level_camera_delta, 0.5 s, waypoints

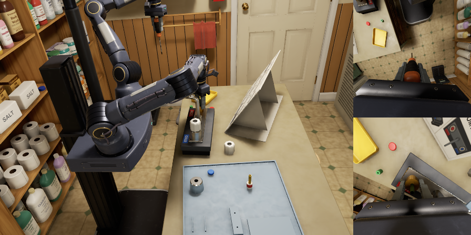R 42 761 1201, 0 100 0, 48 0 -88, 37. L -148 487 1567, 0 100 -1, -90 1 43, 29. Base. Camera 867, -6 57 82, 100 10 0

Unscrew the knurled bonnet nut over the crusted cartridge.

R500500501500457500491 L500500500500500500471 B500500500
